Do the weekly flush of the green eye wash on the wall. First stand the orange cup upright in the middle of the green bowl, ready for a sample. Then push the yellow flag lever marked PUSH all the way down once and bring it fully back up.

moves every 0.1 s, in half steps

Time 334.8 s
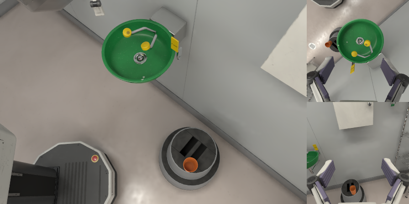C569 R483641198577507564564507423096e391597118 L456632377500600500494500600096e378566371

R497498500 L497498500
L505508491496496499500
L515524474487492500500
L531546451479484501500
L547564430470474502500
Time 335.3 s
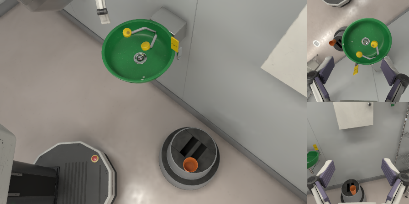C569 R483641198577507564563507423096e391596118 L460638371500600490487509599096e382567371

L556578417462466503500
L559582412459460503500
R496498499 L559582412461456505500
L559580412461452507500
L561582410463448509500
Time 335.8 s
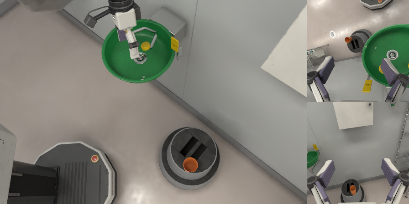C569 R483641198577508564563507423096e391597118 L473656352502593463457534584096e401572366

L561582410463446509500
L562584412466442511500
L561584416470442512500
L559586419473438515500
L558588421476438514500
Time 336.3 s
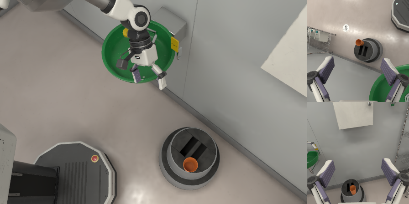C569 R483641198577508564563507423096e391597117 L490679328515581444418543539096e420581357

L555590424479438514500
L553596427482438516500
L550602430484436518500
L548604433486436517500
L542608437488436516500
